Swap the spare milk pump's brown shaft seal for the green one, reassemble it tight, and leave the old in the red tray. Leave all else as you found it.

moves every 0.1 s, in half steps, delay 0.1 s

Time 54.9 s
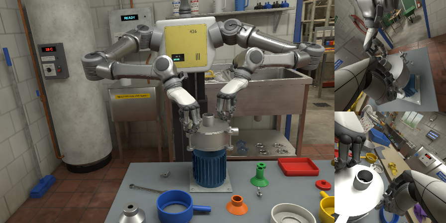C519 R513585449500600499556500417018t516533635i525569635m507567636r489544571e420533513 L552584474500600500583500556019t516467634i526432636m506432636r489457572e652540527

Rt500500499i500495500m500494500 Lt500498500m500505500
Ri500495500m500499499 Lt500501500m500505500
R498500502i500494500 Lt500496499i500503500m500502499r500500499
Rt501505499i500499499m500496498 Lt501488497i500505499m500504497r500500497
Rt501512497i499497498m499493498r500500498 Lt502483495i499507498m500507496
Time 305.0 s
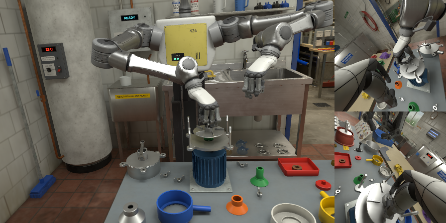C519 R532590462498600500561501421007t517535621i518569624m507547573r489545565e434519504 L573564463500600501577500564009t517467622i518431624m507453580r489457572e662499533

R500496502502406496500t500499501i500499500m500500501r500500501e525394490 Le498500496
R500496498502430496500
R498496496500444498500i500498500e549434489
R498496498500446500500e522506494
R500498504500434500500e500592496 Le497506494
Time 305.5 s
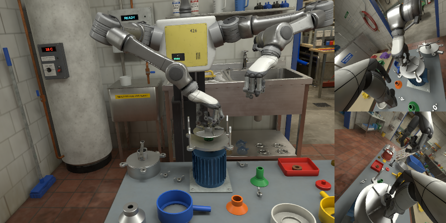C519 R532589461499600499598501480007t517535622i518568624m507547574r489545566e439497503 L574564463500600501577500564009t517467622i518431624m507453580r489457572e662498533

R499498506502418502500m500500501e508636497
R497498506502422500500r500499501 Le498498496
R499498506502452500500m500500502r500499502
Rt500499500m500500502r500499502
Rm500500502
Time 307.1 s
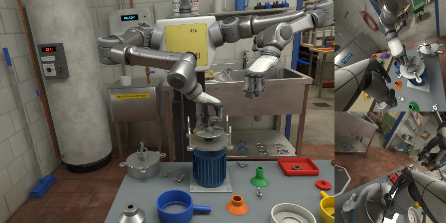C519 R532589462500600499595500532006t517535622i518568624m507547580r489543571e442517502 L574564463500600501577500564009t517467622i518431624m507453580r489457572e662498533

R498500502500508500500t500501499i500497498
R498500502498514500500t500504498i501493497m500500498r500500499
R496500502498538500500t501508497i502489496m500500496r500500497
R496498502498564500500t501509497i502488496e470452505
R494498503500576500500t501509497m500500497r500500497e476430504
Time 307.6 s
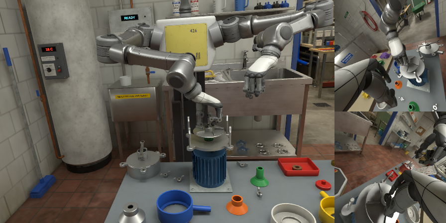C519 R532590461499600500598501518003t518537622i518567623m507547578r489543570e439515502 L574564463500600501577500564009t517467622i518431624m507453580r489457572e662498533

R494498505500574498500t501509498m500500497r500500497e478456506 Le498500496
R497500508500570498500t500508498m500500497r500500497e469518511 Le498498496
R497500510500570498500t500508497m500500497r500500497e467566513
R499502508498584498500t500508497m500500497r500501497e477592514
R499502506498602498500t500507498m500500497r500501497e501596510
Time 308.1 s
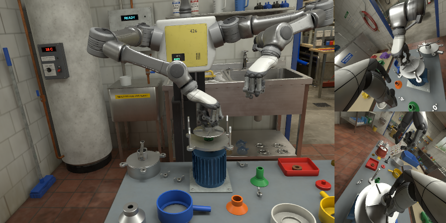C519 R532589462499600501590501456002t518539621i518567624m507547573r489543565e431511505 L574564463500600501577500564009t517467622i518431624m507453580r489457572e661497533

R499502508498612498500t500507498m500500497r500501497
R501502508498616500500t500507498m500500497r500501498
R503502506498616500500t500508498i502489495m500501498e579558488
R505502506498612500500t500508498m500501498r500502499
R505500506498578502500t500508497m500501499
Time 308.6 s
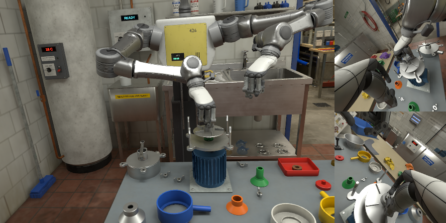C519 R531589462500600500516500401002t518538621i518566624m507547569r489545561e439530505 L573564463500600501577500564009t517467622i518431624m507453580r489457572e661497533

R502502504498536502500t500508497e542510494
R502502504t500508498i501492497
Rt500505499i500497499m500500501
R500502502t500505499i500498499r500500501
Rt500502499i500499499
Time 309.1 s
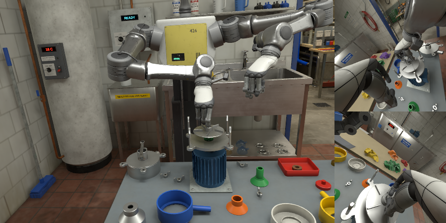C519 R531589462500600499481499402001t518539621i519562622m507548568r489547560e448534504 L574564463500600501577500564009t517467622i518431624m507453580r489457572e661497533

Rt500499500i500500499m500500499r500500499
Ri500501500m500500499r500500499
Rt500499500
Rt500499500i500501501
Rt500498500i500502500
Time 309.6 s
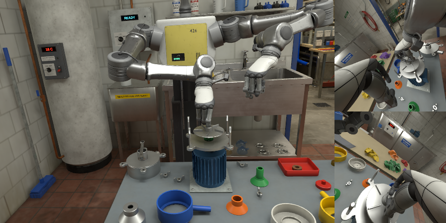C519 R532589462500600499481499402004t517536621i519564622m507548568r489547560e448534504 L574564463500600501577500564009t517467622i518431624m507453580r489457572e661497533

Rt500498500i500503500
Rt500498500
Rm500499504r500499503
Rt500499501i499501501m500499506r500497506
R498492502t500499501i499502501m500500506r500497507 L486496505
R498482502t500499501m500500507r500498507 L469496509
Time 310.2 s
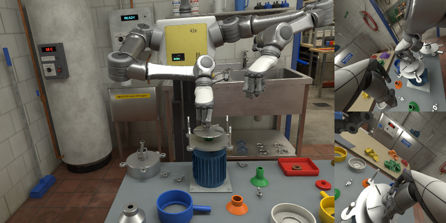C519 R532589462500600499481499402007t517534622i518567623m507547572r489544564e448534504 L574564463500600501577500564009t517467622i518431624m507453580r489457572e661497533

R492460499500494500500t500499500i500501501m500500506 L439496516500504500500
R486436497500486500500t500499500m500499504r500500503 L414500522500508502500
R473414491502472500500m500500502 L394504526502512502500
R462398486502460500500m500500502r500500501e436426502 L388512527502512502500
R454392480500450500500e423416509 L388518527502514502500
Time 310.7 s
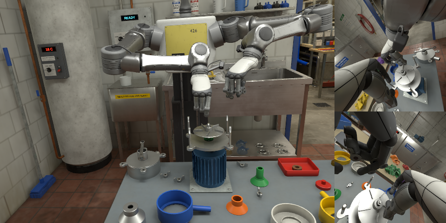C519 R528575461500600500495500400009t517533622i518569624m507547579r489543571e443527503 L555565467499600502581500559009t517467622i518431624m507453580r489457572e655502523

R450390479500446500500 L390524527504516504500
R448390477500444500500 L392528526504516504500
R446392477500444498500 L394530526504516504500
R441398475500444498500 L394534528502518504500
R439404474500448500500 L394536526502518502500
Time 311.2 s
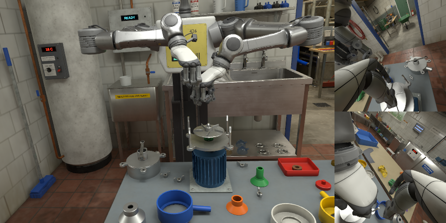C519 R516548454500600499542500409009t517533622i518569624m507547580r489543571e423507508 L527572474498600506588499547009t517467622i518431624m507453580r489457572e638513507

R448426477502460500500 L394538526504518502500e409538452
R460452484502474498500 L396538524504518504500e408534459
R479476492500486500500 L398540524504518504500e410536466
R494490499 L400542526504518504500e405538471
R500496502500500500500 L400544526504518504500e405536477
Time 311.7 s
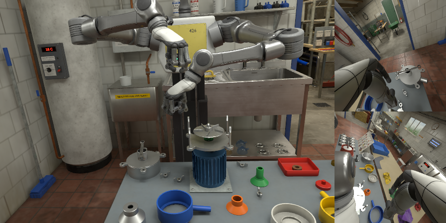C519 R505534450500600500564500424009t517533622i518569624m507547580r489543571e413497514 L500582480497599511595499532009t517467622i518431624m507453580r489457572e615522495

L402548525504518504500e400534481
L402550523502516502500
L404554523502516502500
L410558521504516504500
L418564520504516504500
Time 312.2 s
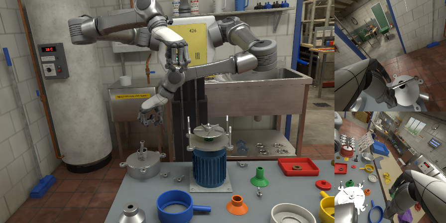C519 R505534450500600500564500423009t517533622i518569624m507547580r489543571e413497514 L474596486498599515599499517009t517467622i518431624m507453580r489457572e589531491

L439562516502512502500
L461554510500508502500
L482538504
L496522504
L504508502
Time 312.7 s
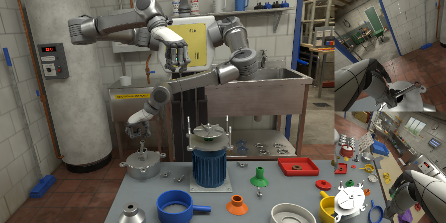C519 R505534450500600500564500423009t517533622i518569624m507547580r489543571e413497514 L462609488499598517600500509009t517467622i518431624m507453580r489457572e573539493

hold
hold
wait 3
R506498503 L504498504
hold
R506498503 L504498502
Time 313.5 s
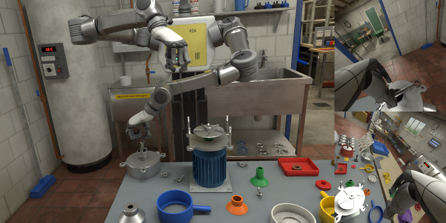C519 R505534450500600500564500423009t517533622i518569624m507547580r489543571e413497514 L462610488499599517600500509009t517467622i518431624m507453580r489457572e573540494

hold
hold
hold
L502504504500502500500
L504512504
L504524504500502500500
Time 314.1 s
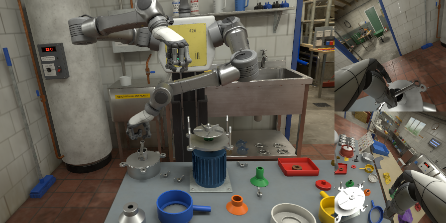C519 R506534450500600500564500423009t517533622i518569624m507547580r489543571e414497514 L462611488499599517600500508009t517467622i518431624m507453580r489457572e573540494

L504536502500504500500
L504542502
L502540502
L502536502e487516507
L502530504
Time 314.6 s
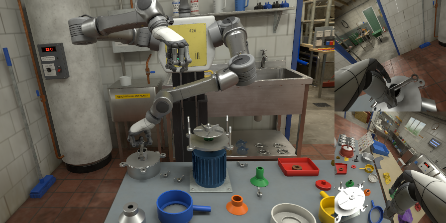C519 R506534450500600500564500423009t517533622i518569624m507547580r489543571e414497514 L463620488499598518600500506009t517467622i518431624m507453580r489457572e572545496

R502498504 L502520502
L502512502
L502506502
hold
hold
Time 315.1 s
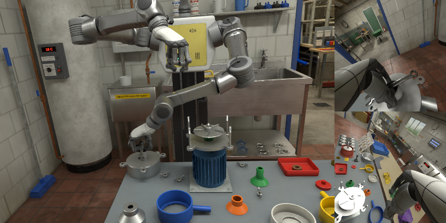C519 R506534450500600500564500423009t517533622i518569624m507547580r489543571e414497514 L463624488499599517600500506008t517467622i518432623m507453580r489457572e570547497

Lt500501501
Rt499497503i499505504 L504504502i499499501
Rt497486510i498519511
Rt494470512i498534511
Rt493465508i499535505
Rt495472501i500523499 Li499498501
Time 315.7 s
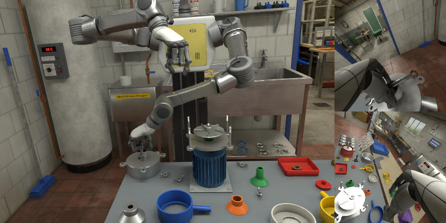C519 R506534450500600500564500423033t513518632i516589635m507547580r489543571e414497514 L463624488499599517600500506008t517467622i518432623m507453580r489457572e570547497

hold
Rt499494498 Li499498502
Lt500502501
Rt500502500i500498500 Lt500500501i500500501
Rt501506501i500495501 L504504502t501496500i501504500
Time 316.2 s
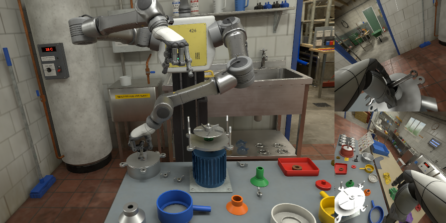C519 R506534450500600500564500423072t509490633i516611635m507547580r489543571e414497514 L463624488499599517600500506008t517467622i518432624m507453580r489457572e570547497

Rt501509501i500492501 L504502502i501505500
Rt501510500i500493499 Lt501495500i500505500
Rt502510500 Li500505500
Rt502510500 Lt500496500i500505500
Rt502510500i500497499 Lt500499500i500502499r500500499
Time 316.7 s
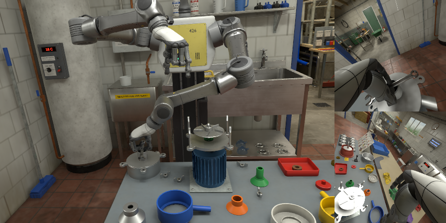C519 R506534450500600500564500423053t511503634i516597636m507547580r489543571e414497514 L463624488499598517600500506001t518462622i519437624m507453580r489457572e570547497

Rt502511500i500493500 Lt500496499i501505497m500500498r500500497
Rt502510500i500490500 Lm500500496
Rt502510500i500490500 Lt500495499i501505498r500500497
Rt501509500i500490500 Lm500500497r500500497
Rt501507500i500489500 Lm500500497r500500497
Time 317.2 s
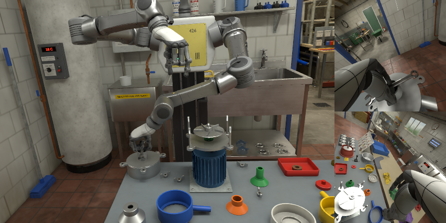C519 R506534450500600500564500423032t513519634i516587635m507547580r489543571e414497514 L463624488499598517600500506000t518462622i519438623m507453577r489457569e570547497

Rt501506500i500489500 Lr500499497
Rt500499500i500499500
Rt500502499i501495499m500500499r500500499
Rt500499500i500497500m499500500r500500501
Rt501503500i500496500
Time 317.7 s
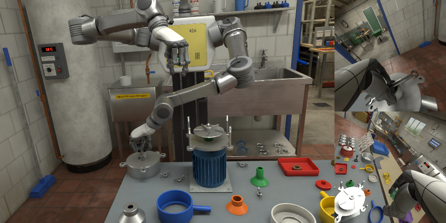C519 R506534450500600500564500423021t514525634i517577635m507547580r489543571e414497514 L463624488499598517600500506000t518462622i519438624m507453574r489456565e570547497

Ri499497501r500500501 Lt500495498m500499499
Rt501504500i500498500
Rt500502500i500496499 L502498504
Rt500499500i500499499 L502494504
L502490504
Rt500503499i500496499m500500499r500500499 L502482502
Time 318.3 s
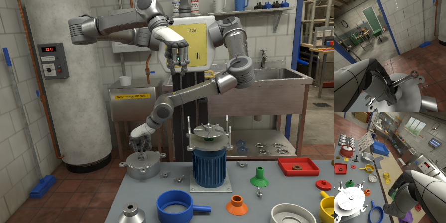C519 R506534450500600500564500423014t515529634i517571635m506547580r489543572e414497514 L463624488499598517600500506000t518461622i519438623m507452573r489456565e571547497

Rt501508498i501492498m501500497r500500497 L506468499t500495499i501505498m500500499r500499499
Rt501511498i501489498m501500496r500500497 L512448499t500497499i500503499m500500498r500499498
Rt500508499m500500496r500500497 L524428496500504500500t500497499
Rt499495502i499508502m500500503r500500502 L541412488500506500500i501504498
Rm500500502 L559404482500508500500t500496499i501505498m500500499e556430477
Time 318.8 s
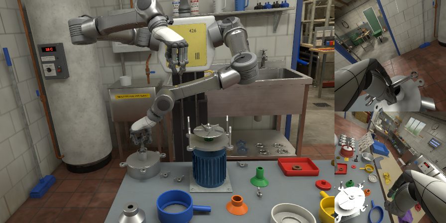C519 R506534450500600500564500423000t517537632i518561633m507547576r489543568e414497514 L465615488499599517600500505000t518461622i519439624m507452571r489455563e575542494

Rm500500502 L570406479502510500500t500495498m500500498r500499499e562428480
Rm500500502 L578410476502512500500t500494498i501506497m500499498r500499498
L582416476502512500500t500493497i501507496m500499498
L586420474502512500500t500493497
L590424471502514498500t500493498
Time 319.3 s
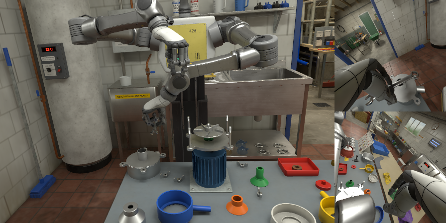C519 R506534450500600500564500423013t515530634i517572635m507547580r489543571e414497514 L482592482500599517600500497000t518461622i519439624m507451569r489454561e592525490

L592428471502514498500t500493498r500500499
L594432471502512498500e561460510
L597436469502512500500e562466514
L599438468500514500500e560470516
R500500504498496502500e504498498 L599444468500514500500t500493497i501507497e554476517
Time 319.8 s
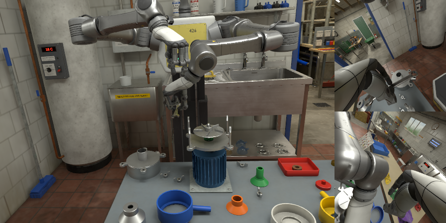C519 R506534450500600500564500423013t515530634i517572635m507547581r489543571e413497514 L506574474502599517599500486000t518461622i519439624m507451568r489454560e610514493

R501506506495488507500 L601448466502512498500e550480519
R499512510487476511500 L603456464502510498500e546484520
R497526514482462520500 L603470466502510498500t500493497e540488518
R498532516476448524500 L594482471502508498500t500493497e536492517
R498534518473442529500 L570490477502506500500t500493497
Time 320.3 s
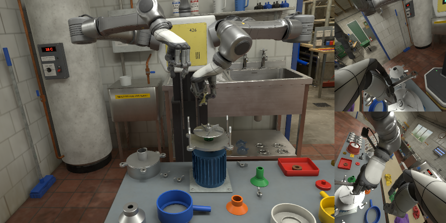C519 R506537451493599491576500435013t515530634i517572635m507547581r489543571e413497514 L532563465504599516597500477000t518461622i519439624m507451568r489454560e624509498

R494536521471440529500 L545498488t500493497
R492538523471440529500 L520500496500502498500t500493497
R492538521473440529500 Lt500493497
R492540521473440529500 Lt500493498
R492538519471440529500 Lt500493498
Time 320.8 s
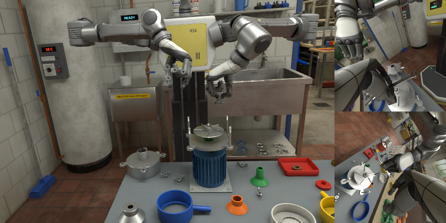C519 R504547454481589459597512480013t515530634i517572635m507547581r489543571e410500516 L542562461505598517596500474000t518461622i519439624m507451568r489454560e629509501

R492540521471438529500 Lt500493498
R490540521471440529500e489498509 Lt500493497
R492538521471440529500e487498509 Lt500493497
R496534522469440529500 Lt500493497
R509528527466442525500 Lt500494497
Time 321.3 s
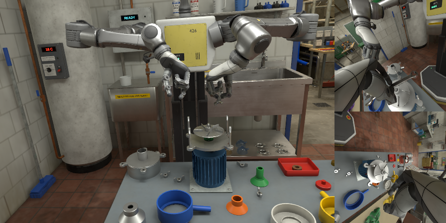C519 R503556457490570429589538526013t515530634i517572635m507547581r489543571e406500518 L542562461505598517596500474000t518461622i519439624m507451568r489454560e628509501

R519522534462444522500 Lt500494498
R532514539460444518500 L500498502t500493498
R536510541457444516500 Lt500493498
R538510543457442514500 Lt500493497
R531508535463452512500 Lt500493497
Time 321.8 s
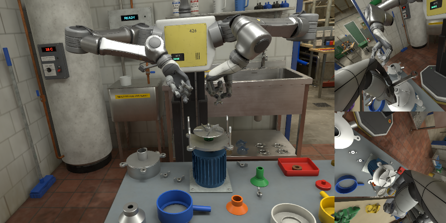C519 R509560464520543412560566546013t515530634i517572635m507547581r489543571e404506520 L542562461505598517596500474000t518461622i519439624m507451568r489454560e628509501

R518504520478472506500 Lt500493497
R507500507492490503500 Lt500493498
Lt500493498
Lt499493498
Lt500493497
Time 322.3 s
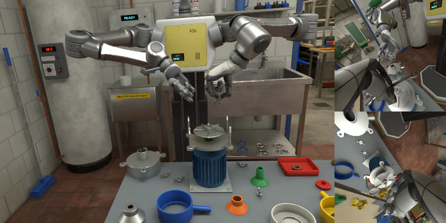C519 R514561469539529413545577545013t515530634i517572635m507547581r489543571e404509520 L542562461505598517596500474000t518461622i519439624m507451568r489454560e628509500

Lt499494497
R496496502 L498498502t499494497
L496498502t499494497
Lt499493498
Lt499493498
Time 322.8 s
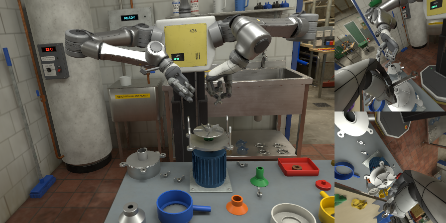C519 R514561469539529412545577545013t515530634i517572635m507547581r489543571e403509521 L542562461505598517596500474000t518461622i519439624m507451568r489454560e628509500

Lt499493498
R500500504 Lt499493497
R511502515486482505500 Lt499493497
R527506528469460511500 Lt499493497
R535508535457446514500 Lt499493498
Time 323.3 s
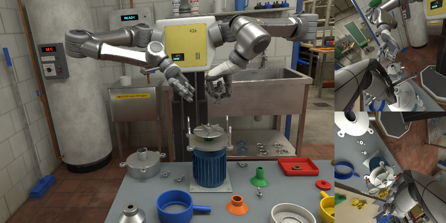C519 R515561470542527413542579545013t515530634i517572635m507547581r489543571e403509521 L542562461505598517596500474000t518461622i519439624m507451568r489454560e628509500

R538508537455444514500 Lt499493498
R539506534455444514500 Lt499493498
R539506532455444514500 Lt499494497
R539506530457444516500 Lt499494497
R537506531459446516500 Lt499494497
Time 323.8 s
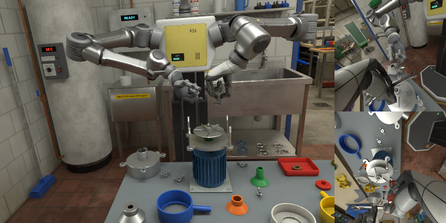C519 R526562479577505437513596524013t515530634i517572635m507547581r489543571e404512520 L542562461505598517596500474000t518461622i519439624m507451568r489454560e628509500

R531502525467456511500 Lt499493498
R522500518476470506500 Lt499493498
R511498511488484503500 Lt499493498
R503498506496494502500 Lt499494497
Lt499494497i502507496
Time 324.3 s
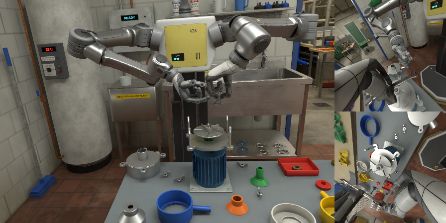C519 R534563485594500465500600500013t515530634i517572635m507547581r489543571e408508517 L542562461505598517596500474000t518461622i519439624m507451568r489454560e628509500

R498500502500500500500 Lt499493497
Lt499493498
Lt499493498i501507496
R500498502 Lt499493498
R510498501 Lt499493497
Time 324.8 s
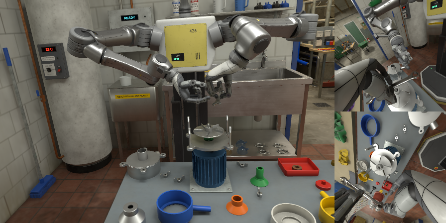C519 R534563485594500466500600500013t515530634i517572635m507547581r489543571e408508517 L542562461505598517596500474000t518461622i520439624m507451568r489454560e628509500

R520500496 Lt499493497
R533502493 Lt499493497
R541502488 Lt499494498
R541500488 Lt499494498
R533498491 Lt499494498
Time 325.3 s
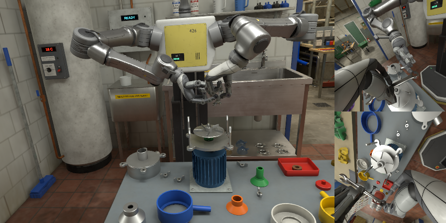C519 R540564483594500466500600500013t515530634i517572635m507547581r489543571e414509513 L542562461505598517596500474000t518461622i520439624m507451568r489454560e628509500

R522498496 Lt499493497
R514498499 Lt499493497
R506498499 Lt499494497
Lt499494498
Lt499493498
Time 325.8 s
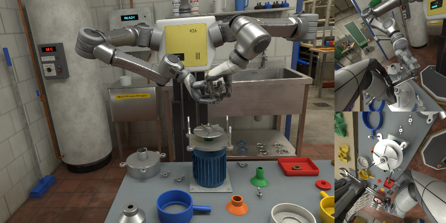C519 R546564481594500465500600500013t515530634i517572635m507547581r489543571e419509510 L542562461505598517596500474000t518461622i520439624m507451568r489454560e628509500

Lt499493498
Rt500502500 Lt499493498
Rt501505500i500496500 Lt499493497
Rt501505500 Lt500493497
Rt501505500i500495500 Lt500493497
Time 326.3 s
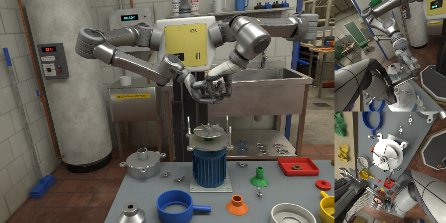C519 R546564481594500465500600500011t515531634i517571635m507547581r489543571e419509510 L542562461505598517596500474000t518461622i520439624m507451568r489454560e628509500

Rt501504500i500495500 Lt500493498
Rt500504500i500495500 Lt500493498
Rt501504500i501495500 Lt500493498
Rt501504500i501495500 Lt500493497
Rt501504500i501495500 Lt500493497
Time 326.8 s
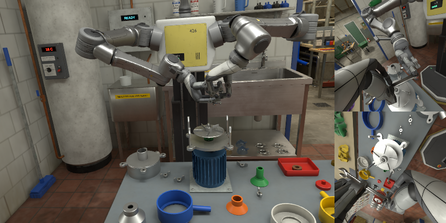C519 R546564481594500465500600500001t516538634i517563636m507547581r489543571e419509510 L542562461505598517596500474000t518461622i520439624m507451568r489454560e628509500

Rt501504500i500495500 Lt500493497
Rt500499500i500495500 Lt500494498
Rt501510496i502490496m500500499r500500499 Lt500494498
Rt502523490i504478489m500500497r500500497 Lt500494498
Rt504535483i506470482m500500496 Lt500494498
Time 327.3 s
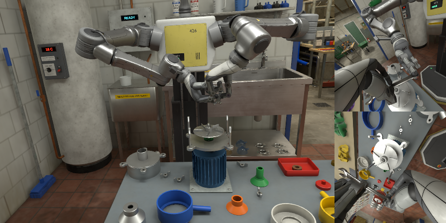C519 R546564481594500465500600500000t517540634i518557636m507547580r489543571e419509510 L542562461505598517596500474000t518461622i519439624m507451568r489454560e628509500

Rt504533484r500500497 Lt500493497
Rt504531485m500500497r500500497 Lt500493497
Rt503530485m500500497r500500497 Lt500493497
Rt503530485m500500497r500500497 Lt500493497
Rt503530485m500500497r500501497 Lt500493497
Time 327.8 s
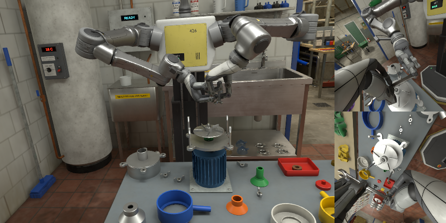C519 R546564481594500466500600500000t518544633i519555634m507547575r489543566e419509510 L542562461505598517597500474000t518461622i519439624m507451568r489454560e628509500

Rt503530485m500500497r500501497 Lt500494498i501506497
Rt503530485m500500497 Lt500498499i500503499
Rt503530485m500500497r500501498 Lt500501500i500499500
Rt503530485m500501497
Rt503530485r500501499 Lt500501500
